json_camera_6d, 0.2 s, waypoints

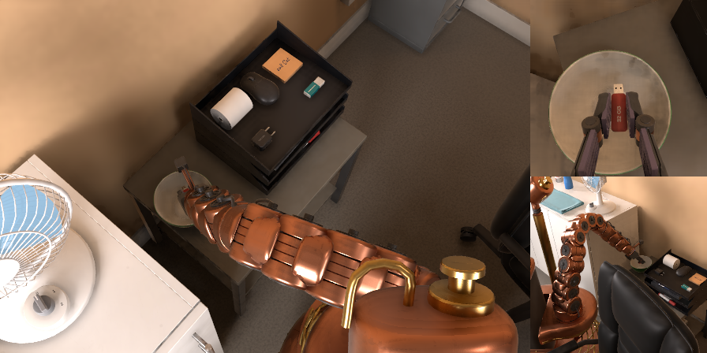R -187 39 1306, -33 -13 93, 85 -47 23, 17. Camera 1752, 3 -42 -91
{"arm": {"position": [-0.187, 0.039, 1.306], "rotation": [-0.410, -0.872, -0.266, 0.850, -0.472, 0.235], "gripper": 0.017}}

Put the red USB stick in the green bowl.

{"arm": {"position": [-0.187, 0.048, 1.326], "rotation": [-0.393, -0.872, -0.292, 0.855, -0.463, 0.233], "gripper": 0.008}}
